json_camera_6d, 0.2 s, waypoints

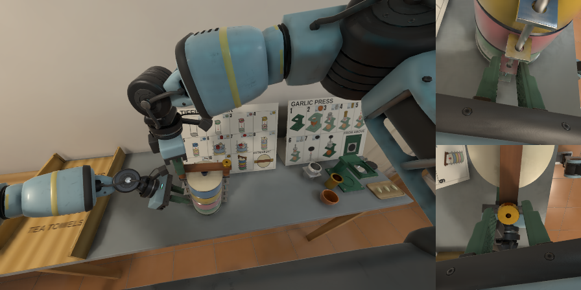R -109 55 403, 0 71 70, 36 65 -66, 34. L -118 193 540, 76 41 50, 9 70 -71, 22. Base. Head -7 45. Camera 568, 0 -71 -71
{"right": {"position": [-0.109, 0.055, 0.403], "rotation": [0.932, -0.256, 0.257, 0.363, 0.654, -0.664], "gripper": 0.034}, "left": {"position": [-0.118, 0.193, 0.540], "rotation": [0.644, -0.582, -0.496, 0.090, 0.701, -0.707], "gripper": 0.022}, "base": [0.000, 0.000, 0.000], "head": [-0.128, 0.784]}

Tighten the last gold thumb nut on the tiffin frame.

{"right": {"position": [-0.108, 0.054, 0.402], "rotation": [0.883, -0.326, 0.339, 0.470, 0.622, -0.626], "gripper": 0.034}, "left": {"position": [-0.118, 0.193, 0.540], "rotation": [0.644, -0.584, -0.494, 0.095, 0.702, -0.706], "gripper": 0.000}, "base": [0.000, 0.000, 0.000], "head": [-0.127, 0.784]}
